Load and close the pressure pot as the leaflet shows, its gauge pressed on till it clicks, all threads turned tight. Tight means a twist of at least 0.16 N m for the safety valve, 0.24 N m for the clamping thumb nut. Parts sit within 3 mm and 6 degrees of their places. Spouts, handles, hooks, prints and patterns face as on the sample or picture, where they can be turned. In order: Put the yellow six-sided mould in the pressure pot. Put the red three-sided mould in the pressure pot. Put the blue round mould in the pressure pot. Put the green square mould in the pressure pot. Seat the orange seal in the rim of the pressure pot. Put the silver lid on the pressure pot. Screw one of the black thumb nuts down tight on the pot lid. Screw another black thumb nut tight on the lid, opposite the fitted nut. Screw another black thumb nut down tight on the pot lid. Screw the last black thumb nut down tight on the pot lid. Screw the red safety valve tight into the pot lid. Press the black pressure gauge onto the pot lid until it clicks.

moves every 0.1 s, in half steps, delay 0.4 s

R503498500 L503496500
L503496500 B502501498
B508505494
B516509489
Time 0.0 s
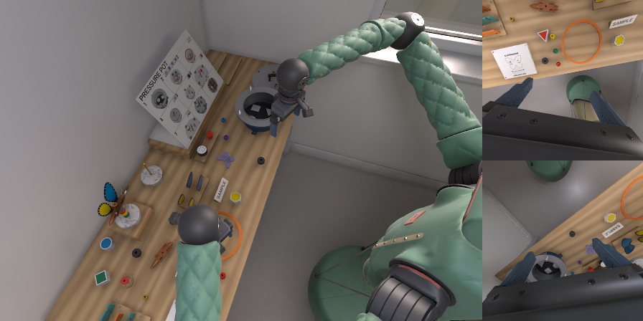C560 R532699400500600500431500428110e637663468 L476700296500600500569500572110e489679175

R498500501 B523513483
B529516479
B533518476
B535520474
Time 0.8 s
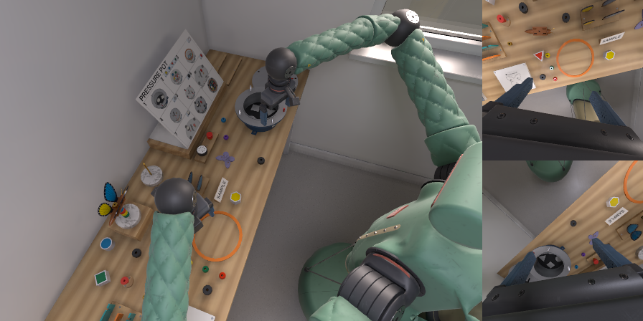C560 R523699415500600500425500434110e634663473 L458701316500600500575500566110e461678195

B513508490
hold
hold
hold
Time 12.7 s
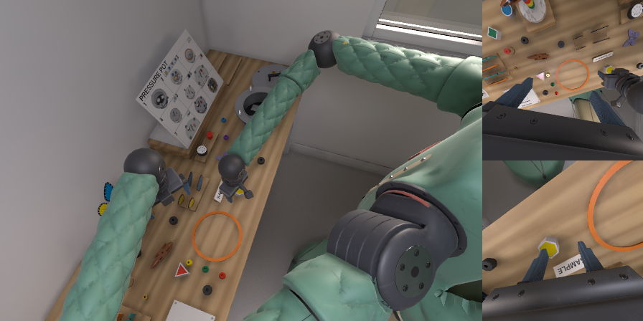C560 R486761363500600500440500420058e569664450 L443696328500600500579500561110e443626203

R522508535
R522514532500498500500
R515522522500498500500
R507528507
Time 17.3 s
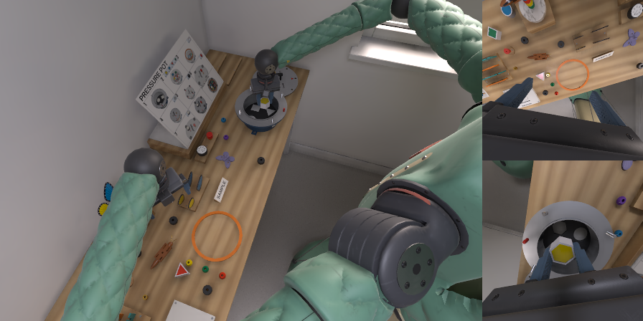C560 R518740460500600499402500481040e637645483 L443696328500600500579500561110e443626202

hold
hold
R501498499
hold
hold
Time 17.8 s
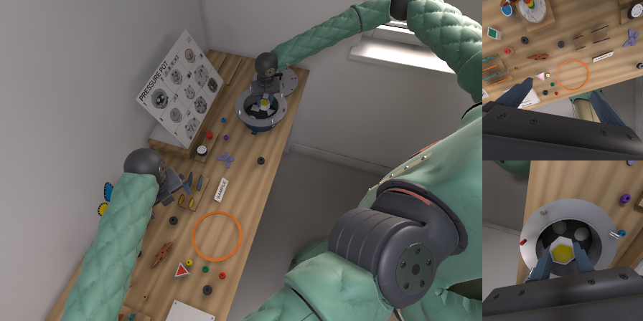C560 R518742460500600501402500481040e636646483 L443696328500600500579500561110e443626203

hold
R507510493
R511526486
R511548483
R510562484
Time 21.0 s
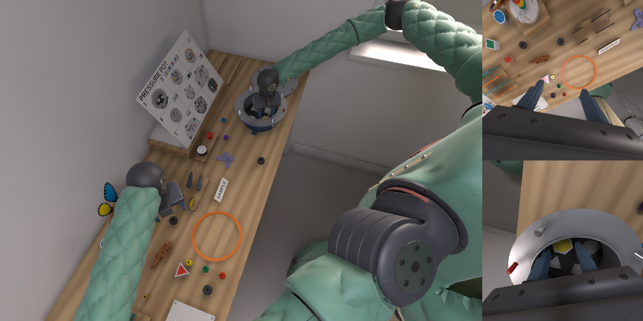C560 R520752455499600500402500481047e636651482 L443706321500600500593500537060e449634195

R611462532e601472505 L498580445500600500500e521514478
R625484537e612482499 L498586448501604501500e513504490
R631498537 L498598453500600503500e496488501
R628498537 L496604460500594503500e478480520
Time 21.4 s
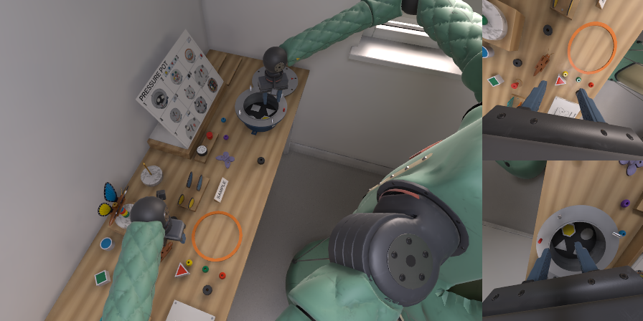C560 R530731458499600500402499481047e649640485 L441725307500600500595500468060e458639185

R628498537 L497600472500576500500e461474538
R625500534 L498582484500552500500e450470552
R627500536 L500558494499530501500e450474555
R631500537 L503542497e458482546
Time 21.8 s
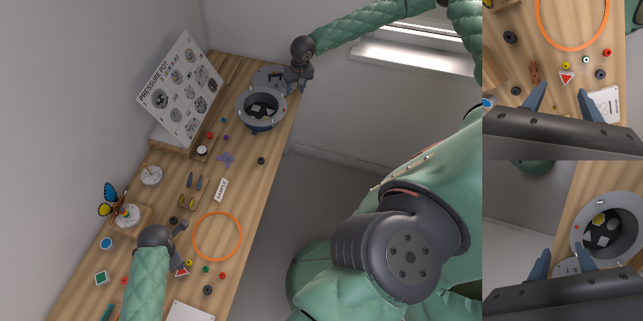C560 R557729466499600500402499481047e677636483 L440746297500600500549500413060e460639183

R631498537 L504522499500502500500e472490532
R629498536 L504510499e481494523
R617498532 L503502500
R595500525
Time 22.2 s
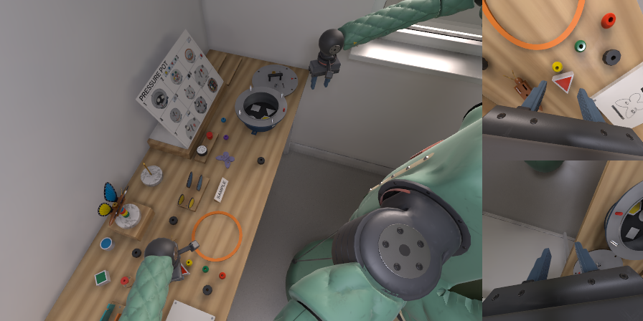C560 R582729474499600500402499481047e703634476 L439761294500600500525500403060e452634191

R572502520
R550506515
R530506509
R516504504
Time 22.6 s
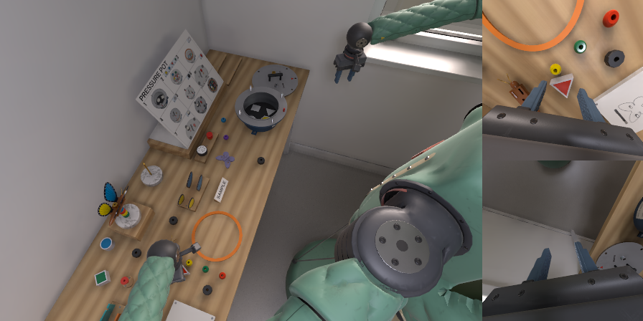C560 R607729481499600500402499481047e725633465 L440762294500600500525500403060e451633192

R508500500
R504498499
hold
hold
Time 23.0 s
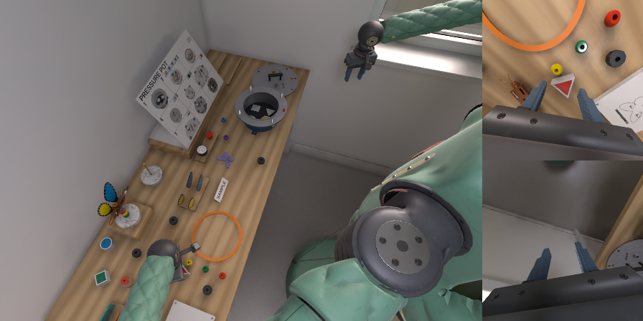C560 R614731483500600500402500481047e731633461 L440762295500600500525500403060e450633193

hold
hold
R501500499 L500498497
hold
R501498499
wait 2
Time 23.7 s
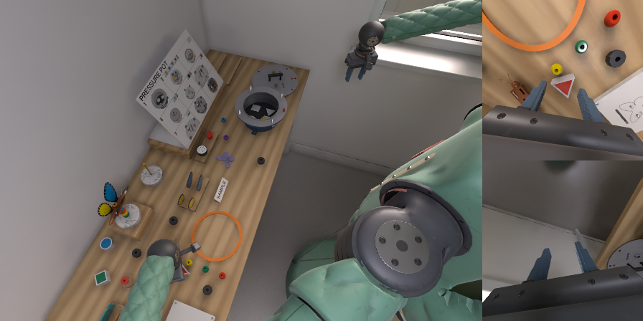C560 R614731483500600500402500481047e731633461 L440762295500600500525500403060e451633193

R501498499 L500506503
L497516506
L499522504
L500522500
L501520499
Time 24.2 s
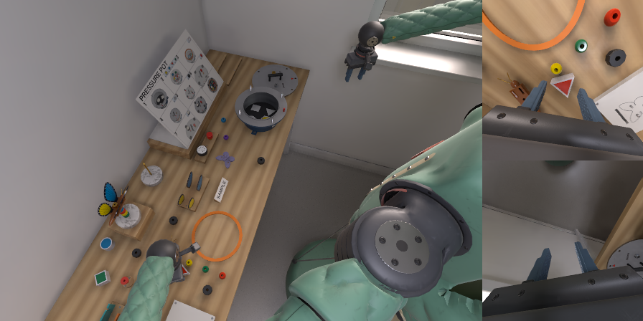C560 R614731483500600500402500481047e731633461 L440763294500600500525500403060e450633193

L501518499
hold
hold
hold
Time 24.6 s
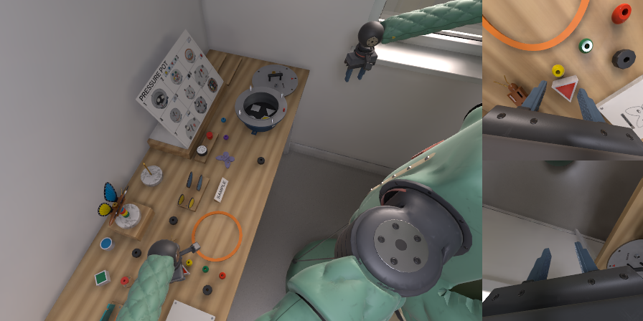C560 R614731483500600500402500481047e731633461 L439768295500600500525500403060e447633198

L503498500500500500477
hold
hold
hold
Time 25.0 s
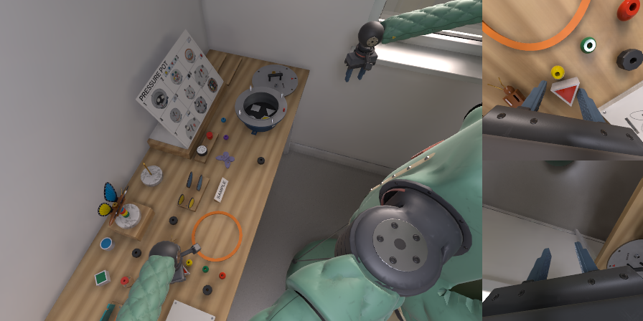C560 R614731483500600500402500481047e731633461 L439770295500600500525500403060e446633199

hold
hold
L501496499501500501494
hold
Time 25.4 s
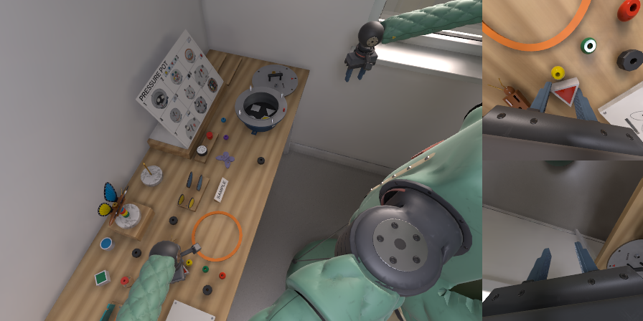C560 R614731483500600500402500481047e731633461 L439770295500600500525500403042e446633199

hold
hold
L501478499
L501452499
Re493502507 L504418499e526488464
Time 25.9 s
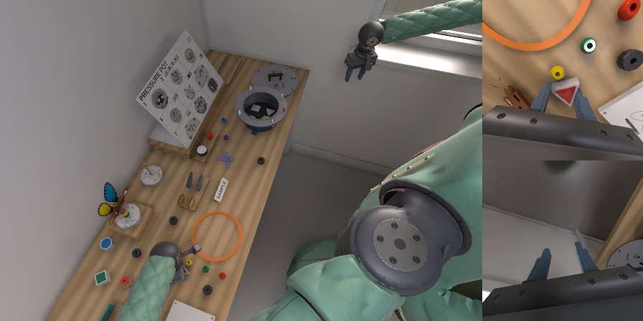C560 R614731483500600500402500481047e731633461 L439770295500600501525501403042e446633198

L504392501
L510380515499496499500
L519382538499494499500
L535412573500492500500
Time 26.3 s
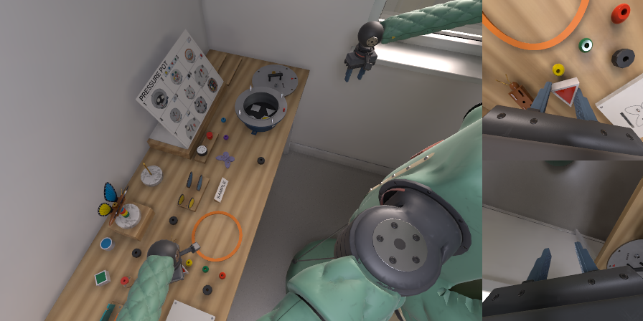C560 R614731483500600500402500481047e731633461 L439761295500600501525501403042e451632192

L549446602500492500500
L556478618500492500500
L558492622500492500500
L562498620500492500500
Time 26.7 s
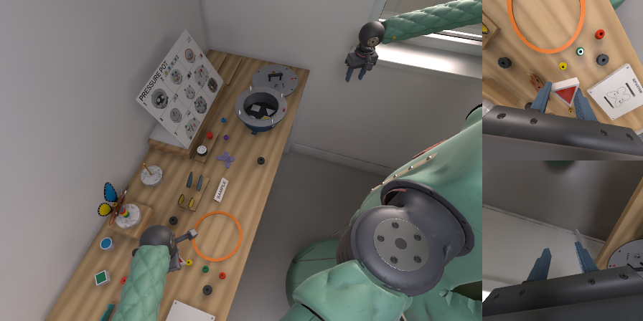C560 R614731483500600500402500481047e731633461 L443738303500600501529501404042e453630189

L562496620500492500500
L562496621501492499500
L562496621501492499500e443508657
L560496619501492501500e453508661
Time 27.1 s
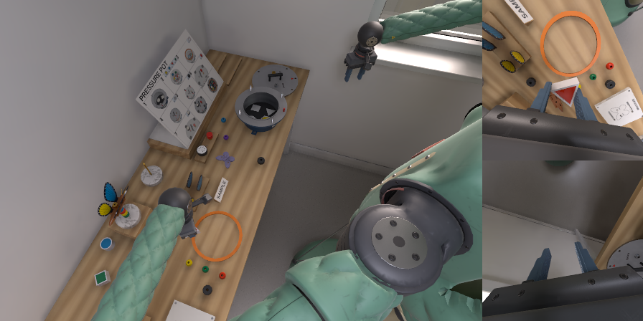C560 R614731483500600500402500481047e731633461 L454736328500600500535500406042e437631213

Re489496509 L559496621501490501500e465510663
L559498618500490500500e475514656
L559496618501490499500e486514656
L559498618501490499500e496514657
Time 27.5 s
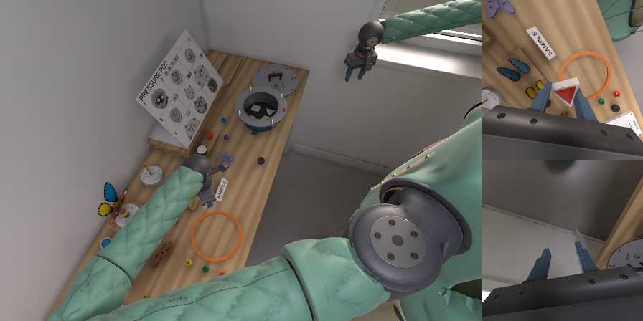C560 R614731483500600500402500481047e732633460 L467736355499600500540500409042e425633245

L557496616501490499500
L557498619500490500500
L557498619501490501500e521518648
L559496621501492501500e528518644
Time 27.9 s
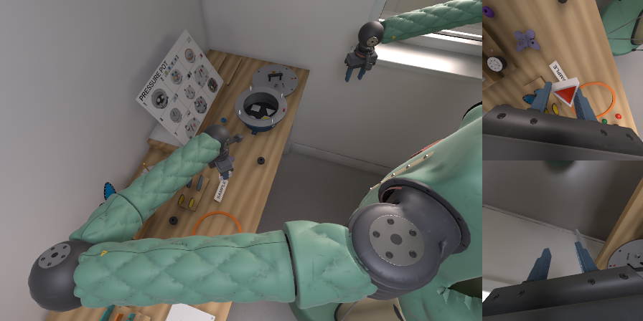C560 R614731483500600500402500481047e732632461 L479736380500600500547500412042e422636277

L557496616503492500500e534516632
L557498616501492499500e541514631
L555498616501492499500
L557496619500492500500
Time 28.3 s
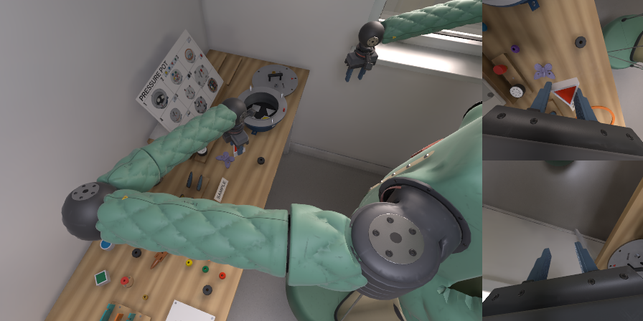C560 R614731483500600500402500481047e732632460 L492736406499600499553500415042e426639307

L556496615501492501500
L559496618503492500500e569516622
L556496618503492500500
L555496616501494501500
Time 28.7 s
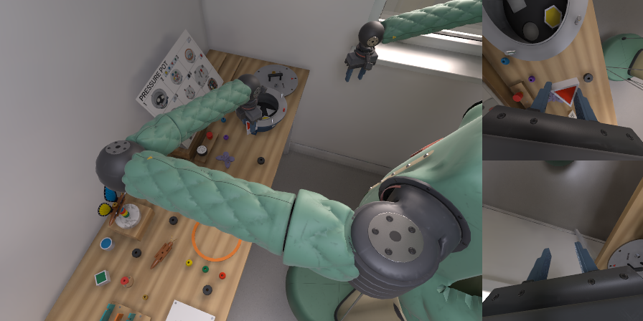C560 R614731483500600500402500481047e732632460 L504736432500600499558499419042e435642333

L554500614501494501500e585524607
L544512593503494500500e577524588
L534524569
L515534534503498500500
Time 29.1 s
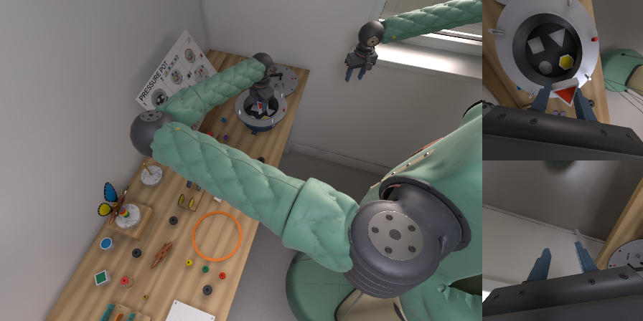C560 R614731483500600500402500481047e732632460 L516736458500600499563499422042e449645356

L503534508
L497526497
L496514496500500500500
hold
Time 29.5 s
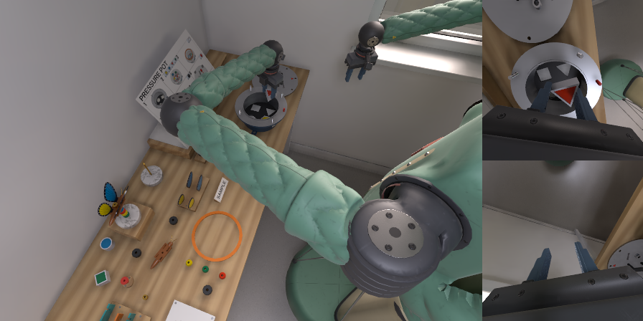C560 R614731483500600500402499481047e731632461 L524741473500600500565500424042e461649369

hold
hold
hold
L500496497
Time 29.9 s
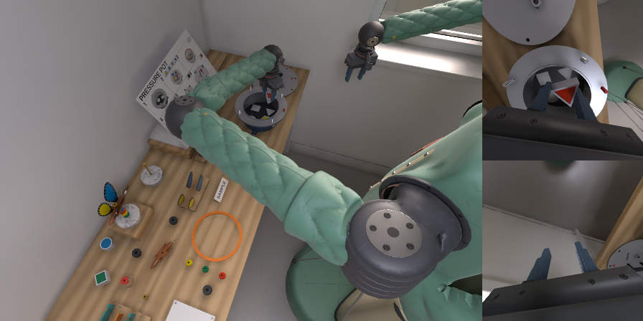C560 R614731483500600500402500481047e732632461 L523745473500600500565500424042e461652369

hold
L499496496
L497496494
hold
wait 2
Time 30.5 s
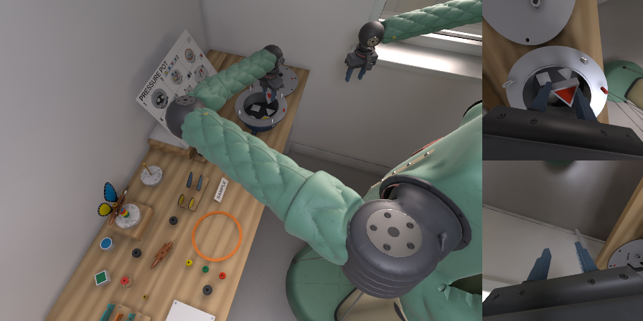C560 R614731483500600500402500481047e732632461 L524745474500600500565500424042e461652369

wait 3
L503514497
L506536497
L508558497e529540516
L506566500e530544515
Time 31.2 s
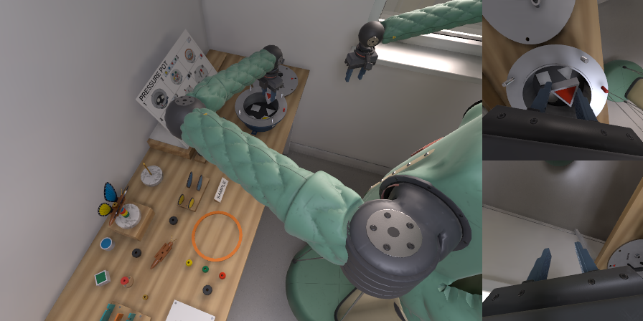C560 R614731483500600500402500481047e732632461 L523745473500600500565500424042e461651369

L504560501e530542515
L503550497e527540512
L501530499e521526510
L500518497e519520510
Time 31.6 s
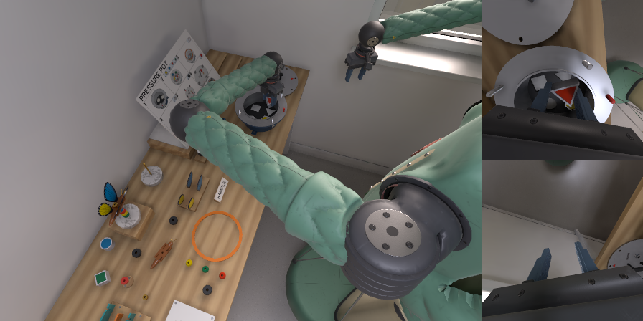C560 R614731483500600500402500481047e732632461 L525756474500600500565500424042e464657370

L500512497e519516512
L500510497
L500504497
hold
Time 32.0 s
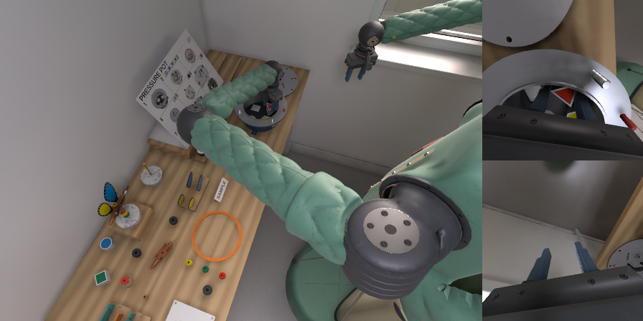C560 R614731483500600500402500481047e732632461 L525764474500600500565500424042e467662370

hold
L500496497500500500510
L500496497500500500507
hold
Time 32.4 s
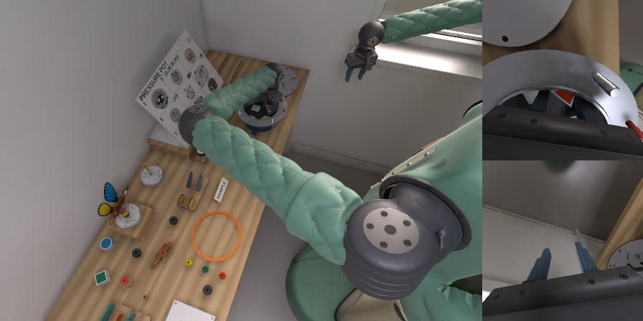C560 R614731483500600500402500481047e732632461 L525766474500600500565500424042e467663371

hold
hold
hold
hold
hold
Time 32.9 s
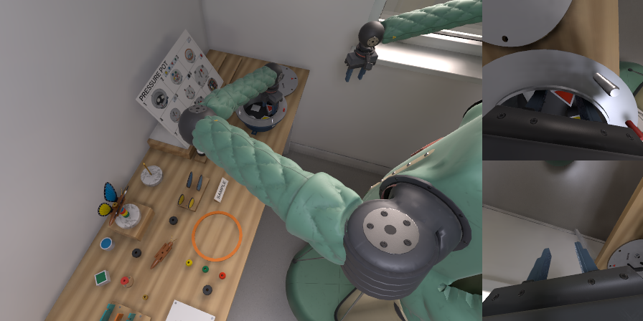C560 R614731483500600500402500481047e732632461 L525766474500600500565500424049e467663371

L500476497
L500452497
L499420496
L493398490500498500500e482452496
L473392471501496499500e461444477
L448402447501496499511e444446454
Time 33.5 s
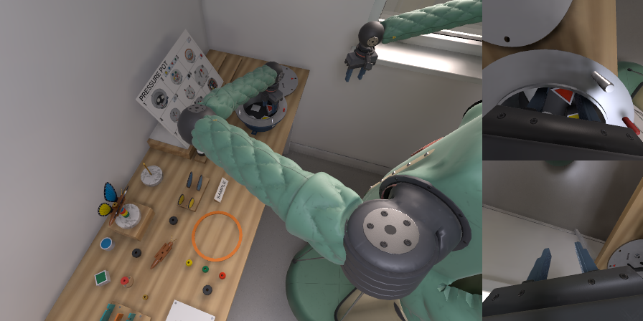C560 R614731483500600500402500481047e732632461 L525762474500600500565500424049e466661370

L424428424501496499500e431464428
L411446411500496497500e429476415
L408464406500496497500e432482406
L408470406501496499500e437486404
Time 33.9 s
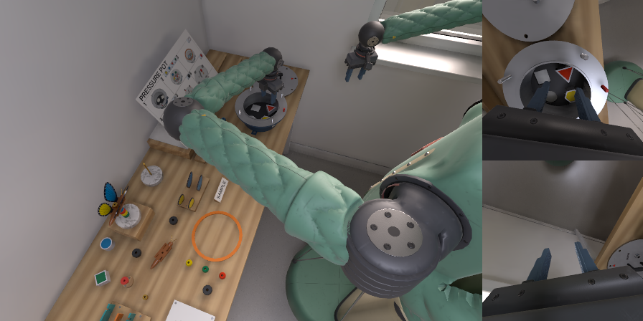C560 R614731483499600500402499481047e731632461 L520742468500600501567501426055e456648364

L408474406501496499500e442484399
L406474407500496497500e449482401
L409472407500496497500e454484398
L409472407501496499500e460488395
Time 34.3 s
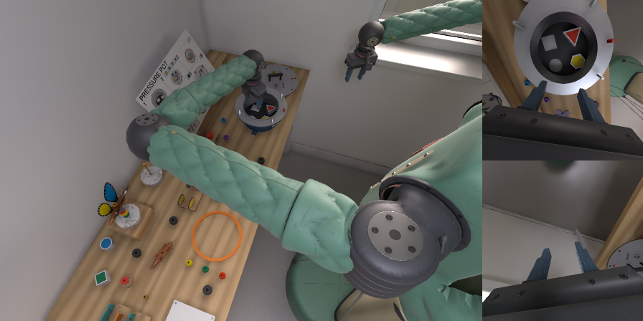C560 R614731483500600500402500481047e732632461 L501733450501600502569501427060e440642342

L405474406501496499500e464488390
L406472407501496499500e470484390
L405472406501494499500e475486387
L408470406501494499500e482490391
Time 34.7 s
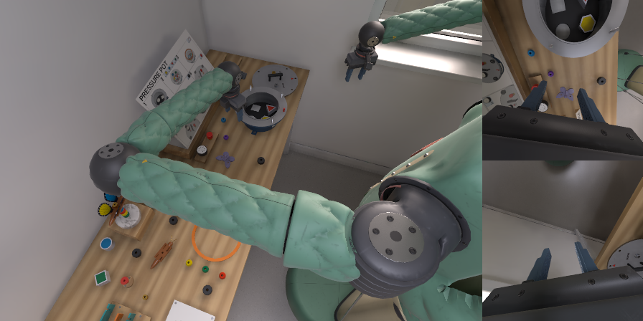C560 R614731483499600500402499481047e732632460 L481727430503600503571500430060e428638317

L409474407500494497500e488488397
L408474406500496497500e492488393
L405472406501494499500e498490395
L408472408503494497500e502488397
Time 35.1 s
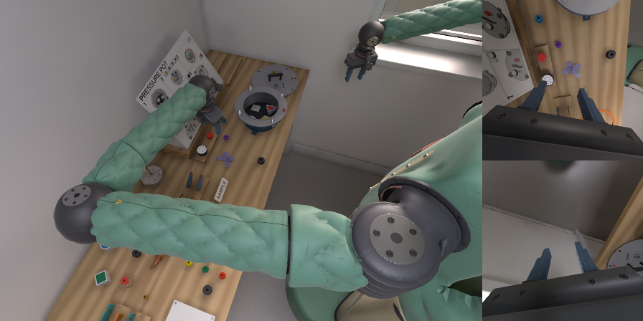C560 R614731483500600500402500481047e732632460 L461722411504600505574501432060e423634291

L408472408503494497500
L408472406501494499500
L408470406503494500500
L408472406501494499500e517492416
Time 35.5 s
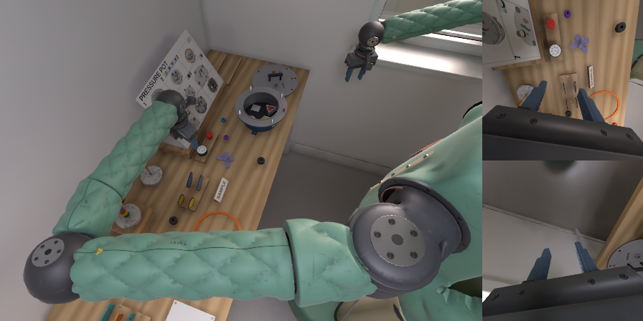C560 R614731483500600500402500481047e732632460 L442716392506600507576500435060e422631266

L408474408501496499500e518490423
L405472408501494499500e520494430
L411474408501494499500e520498436
L408472408501494499500e520496442
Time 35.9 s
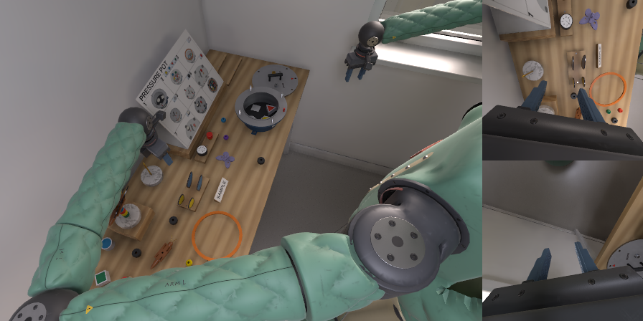C560 R614731483500600500402500481047e732632460 L422711372507599509579500439060e426629243

L409472407503496500500e520496447
L409470407503496500500
L411470408501494499500
L408478408501494499500
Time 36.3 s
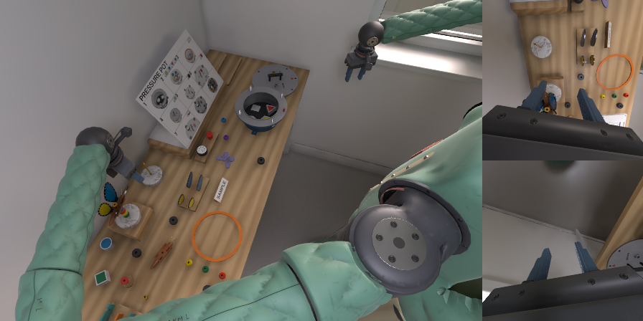C560 R614731483500600500402500481047e732632461 L402706353508599510581500442060e431628227

L415506415503494500500
L422542422503494500500
L442580439501494499500
L458606457501496499500
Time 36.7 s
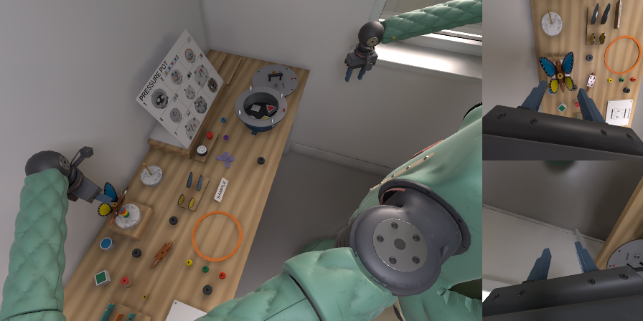C560 R614731483500600500402500481047e731632461 L383701334509599513583500445060e436628215

L474624472503496500500e482516533
L484628482503494500500e480518541
L491628489e478522549
L498626493501496501500
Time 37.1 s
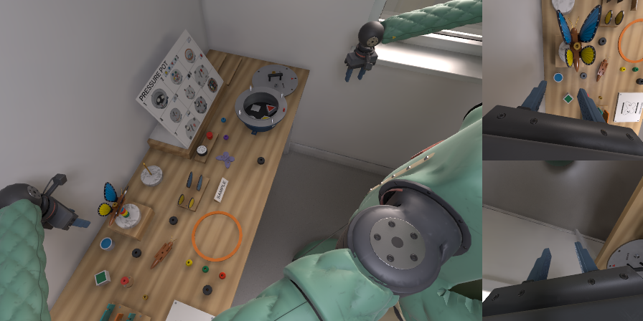C560 R614731483500600500402500481047e731632461 L369716321510598515585499448060e437630213

L500610494501496501500
L500592497503496500500
L503568500
L503544500
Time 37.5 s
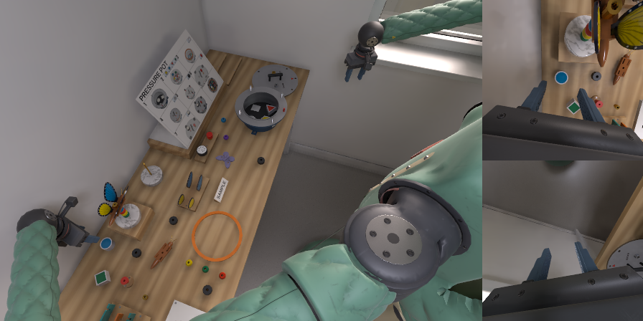C560 R614731483500600500402500481047e731632461 L366744318510598516587500451060e434634220

L503524500
L503510500
hold
hold
